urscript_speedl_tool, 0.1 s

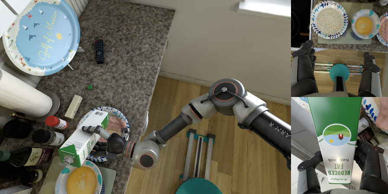R -224 549 59, -97 0 26, -15 82 -55, 62, tips 0 -42 145, 23 39 146, 0 38 147, -23 37 147. L -149 471 -320, -42 90 12, 26 0 96, 126, tips 0 76 145, 23 -74 147, 0 -74 147, -23 -74 147. Camera 712, -1 93 37, 100 2 0

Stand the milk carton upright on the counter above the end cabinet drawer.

speedl(in_tool([0.139, -0.165, -0.007, 0.06, 0.16, 0.66]), a=5) # right
rq_move(160) # right
set_thumb([0.000, 0.000, 0.000]) # right
set_index([0.000, 0.000, 0.000]) # right
set_middle([0.000, 0.000, 0.000]) # right
set_ring([0.000, 0.000, 0.000]) # right
speedl(in_tool([0.000, 0.000, 0.000, 0.00, 0.00, 0.00]), a=5) # left
rq_move(0) # left
set_thumb([0.000, 0.000, 0.000]) # left
set_index([0.000, 0.000, 0.000]) # left
set_middle([0.000, 0.000, 0.000]) # left
set_ring([0.000, 0.000, 0.000]) # left
